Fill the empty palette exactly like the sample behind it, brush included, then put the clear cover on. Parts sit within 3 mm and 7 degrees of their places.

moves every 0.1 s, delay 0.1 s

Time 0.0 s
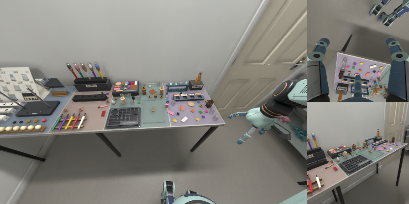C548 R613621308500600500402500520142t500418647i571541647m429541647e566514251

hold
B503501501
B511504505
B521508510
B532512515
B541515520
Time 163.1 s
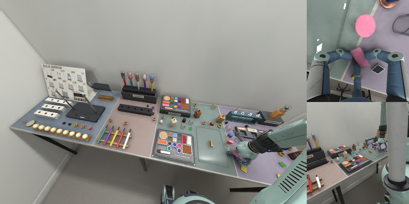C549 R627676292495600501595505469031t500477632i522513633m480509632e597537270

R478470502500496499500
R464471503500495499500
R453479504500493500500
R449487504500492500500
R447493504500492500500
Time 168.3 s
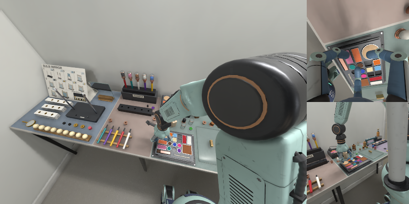C548 R510662318497600501583502556045t500470632i527515633m473515632e533526276

R495496532501482501500
R495497531502482501500
R495497530502482502500
R495498530502482502500
R495499529502482502500
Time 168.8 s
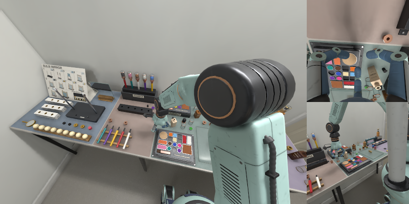C548 R507659336494600501559503581045t500470632i527515633m473515632e533532282

R495498529502483502500
R496498529502483502500
R496499530503482502500
R495499530503482502500
R495499530503482502500
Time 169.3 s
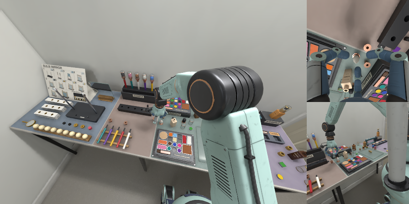C548 R505658352490599502528501596045t500470632i527515633m473515632e533539290

R495499531503482502500
R495498531503483501500
R495498533503483501500
R494498535503482502500
R494499537504482502500
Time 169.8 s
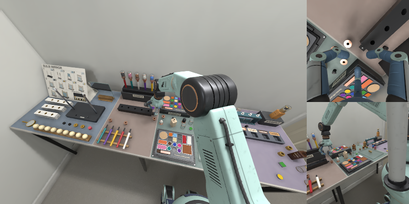C548 R502657370487599503494497600045t500470632i527515633m473515632e532549298

R494499537504484501500
R495499532503487501500
R496499525502491501500
R498499514502495501500
hold
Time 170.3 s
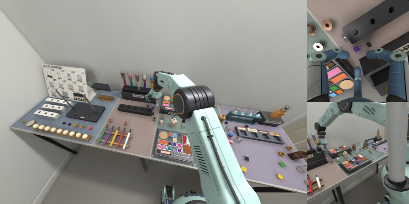C549 R500656388484599503467492594045t500470632i527515633m473515632e531566306

hold
R499500500
hold
hold
R501508499t500503500i495498499m504498500
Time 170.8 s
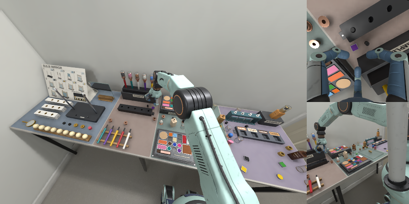C548 R499656389483598504466490593045t500470632i527515633m473515632e531567307

R501516499
R501520499t500504500i496498500
R501521499i498499499m502499499
R500520500t500502500i500499500m501499500
R500520500t500501499i498498499m502499499
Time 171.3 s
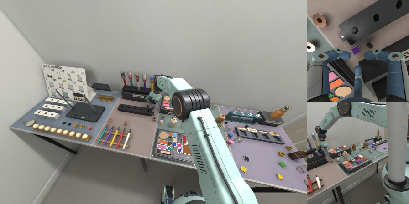C548 R500664389483598504466490593036t500474632i522513632m477513632e531570308

R500520500t500499500i500500501m499500501
R500520500t500501499i497499499m502499499
R500519500t500500501i501501501m500500501
R500516500
R500509500t500500501
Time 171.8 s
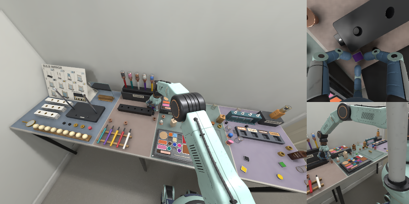C548 R500675389483598504466490593033t500475632i520512632m479512632e530577310

R500502500
hold
hold
Rt500505500i496497500m504498500
hold
Rt500505500i495497500m504498500
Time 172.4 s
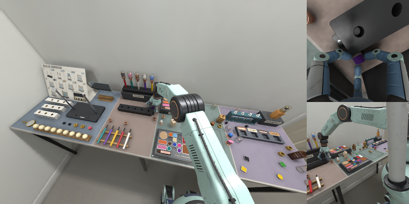C548 R500678389483598504466490593031t500477633i520512633m480512633e530578310

Rt500499499i499500499m501500499
Rt500501499i497498498m503498498
Rt500502498i495497497m505497497
Rm504497498
Rt500503499
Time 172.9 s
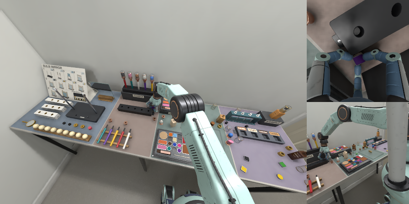C548 R500678389483598504466490593027t500478632i519510632m481511632e530578310

hold
R500498500
R500494500
R500491500
R500489500
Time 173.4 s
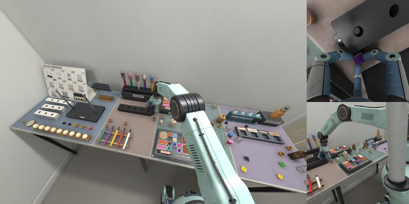C549 R500676389483598504466490593027t500478632i518511633m481511632e530577310

R500487500
R500486500
R500491500
hold
hold
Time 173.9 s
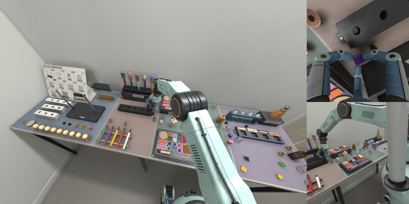C548 R500670389483598504466490593027t500478632i518511633m481511632e530573309

R500488500
R501475497
R504466486499501499500
R508466473499501498500
R512475462499500497500
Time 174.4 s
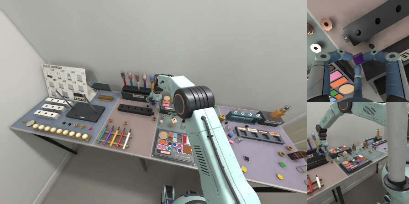C549 R501659384484599504467491594027t500478632i518511633m481511632e531565306

R516485454499500497500
R517494452499501497500i496496497m504497498
R519498452499501497500
R522500453498500497500
R526500455498501497500
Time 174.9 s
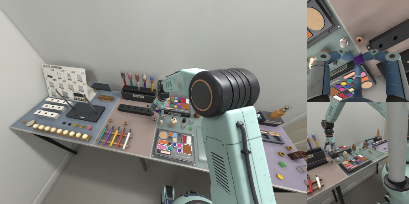C548 R510654359489599503467493594027t500478632i519510633m481511632e535541292

R530500458499501496500
R533500461499500496500
R537500464498501497500
R540501467498501497500
R540506469499501497500
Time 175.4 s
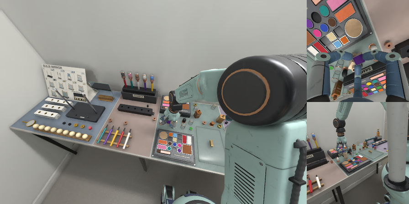C548 R528654336495600502468497595027t500478633i519510633m481511632e543528279

R538512470499500497500
R532523476499500497500
R522532484499501497500
R512531491
R504524497
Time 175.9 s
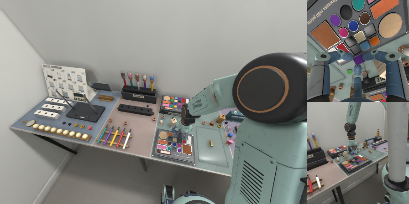C548 R544665323499600500469499595027t500478633i519510633m481511632e549527279

R500513499
R499504500500500499500
R500500500
hold
hold
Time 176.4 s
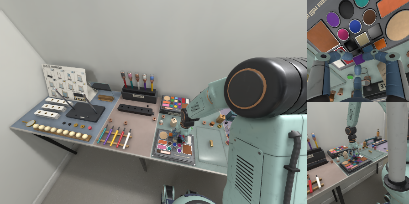C548 R545670323500600500469500595027t500478633i519510633m481511632e549530283

hold
R500503499500494500500
R500506498500489500500
R500508498500490500500
R500508499500494500500
hold
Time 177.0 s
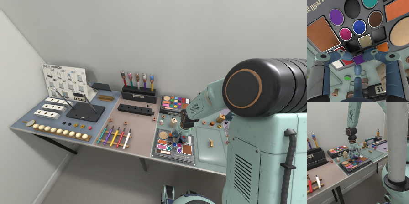C548 R545672322500600500459500591027t500478633i519510633m481511632e549532284

R500502500
hold
hold
Rt500502499i498497499m502498499
Rt500501500i499499500m501499500
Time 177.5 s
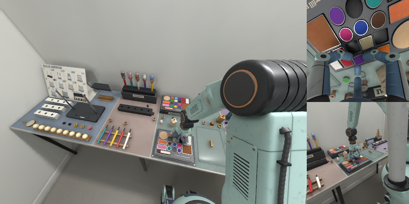C548 R545674322500600500457500590027t500478633i518510632m481510633e549532285

Rt500499500i501501500m499501500
Rt500497500i503502500m497502500
R500500500t500494500i505503500m496503499
Rt500494500i506503500m495503499
hold
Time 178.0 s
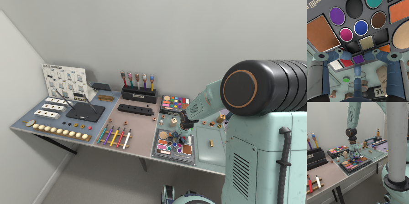C548 R545674322500600500457500590035t500473633i522512632m478513632e549533285

Rt500499500m498501500
hold
hold
R500498500
R501490500
R506481498500501500500
